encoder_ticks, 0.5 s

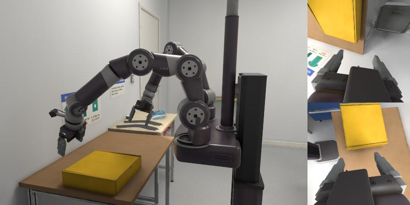R joints 24 19 24 106 -130 -45 23, 428 -220 245, 20 50 -84, 98 -3 21, 93. L joints 17 8 62 59 -135 -40 -56, 551 235 250, 42 -34 -84, 18 94 -29, 92. Torso joints 763. Base. Camera -45 1015 580, 29 -94 -16, -96 -29 0
2321,2264,2320,3259,571,1539,2315,93,2243,2141,2754,2723,507,1595,1411,92,763,0,0,2048

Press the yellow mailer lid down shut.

2329,2267,2317,3255,563,1537,2315,93,2249,2143,2752,2724,503,1591,1410,92,763,0,0,2048
